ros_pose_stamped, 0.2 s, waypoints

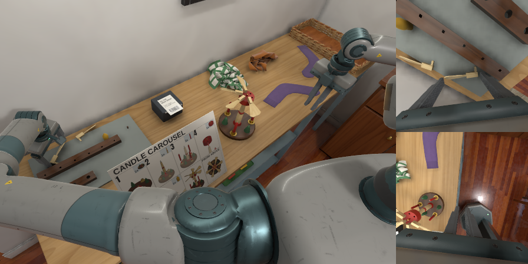R 498 -287 296, 1 1 -100, -89 -45 -1, 19. L 574 731 38, 19 14 -97, -92 36 -13, 112. Base. Camera -1 299 885, 57 -17 -80, -18 -98 9
right_pose: {position: {x: 0.4977, y: -0.2866, z: 0.2957}, orientation: {x: -0.852, y: 0.523, z: -0.002, w: 0.006}}
right_gripper: {position: 0.0187}
left_pose: {position: {x: 0.5736, y: 0.7315, z: 0.0380}, orientation: {x: -0.566, y: 0.816, z: 0.001, w: 0.120}}
left_gripper: {position: 0.1117}
base: {forward: 0.0000, left: 0.0000, turn_left: 0.000}

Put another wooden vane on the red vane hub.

right_pose: {position: {x: 0.4976, y: -0.2870, z: 0.2957}, orientation: {x: -0.853, y: 0.522, z: -0.002, w: 0.006}}
left_pose: {position: {x: 0.5744, y: 0.7322, z: 0.0339}, orientation: {x: -0.568, y: 0.814, z: -0.005, w: 0.123}}
